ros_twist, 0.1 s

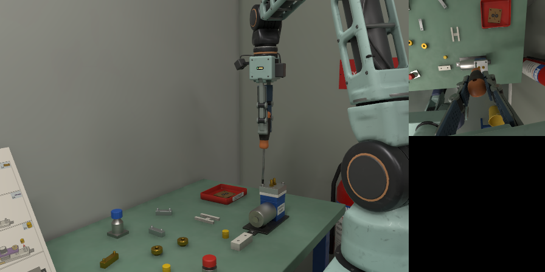R 384 -274 269, 0 0 -100, 19 -98 0, 30. Base. Camera -69 605 402, 59 -79 -16, -80 -60 -2

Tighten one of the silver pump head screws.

twist: {linear: {x: -0.001, y: 0.014, z: 0.000}, angular: {x: 0.01, y: -0.01, z: -1.83}}
gripper: {position: 0.021}
cmd_vel: {linear: {x: 0.000, y: 0.000}, angular: {z: 0.00}}
